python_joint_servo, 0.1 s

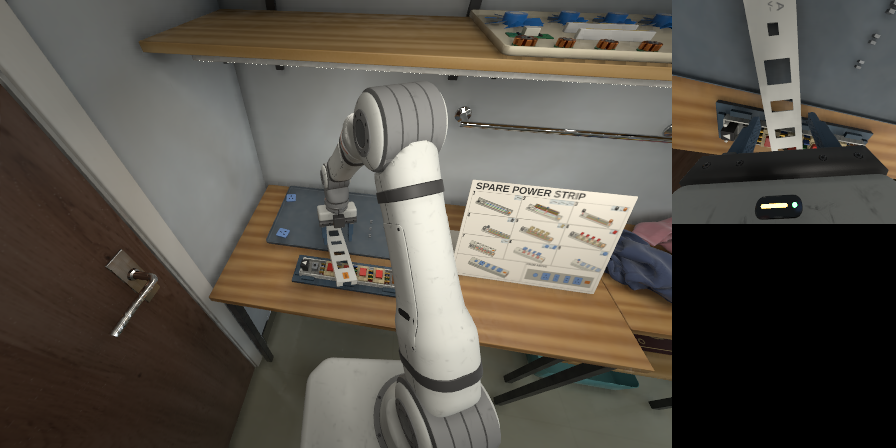R joints -19 36 104 2 49 6, 523 167 82, -17 -3 -98, 21 -98 0, 68. Torso joints 456. Base. Camera 3 153 726, 67 2 -74, 4 -100 0
arm.servo_j([-0.334, 0.637, 1.823, 0.035, 0.858, 0.099])
arm.gripper.move(0.068)
torso.move(0.456)
base.move(0.000, 0.000, 0.000)

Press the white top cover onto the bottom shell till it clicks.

arm.servo_j([-0.308, 0.660, 1.834, 0.119, 0.820, 0.004])
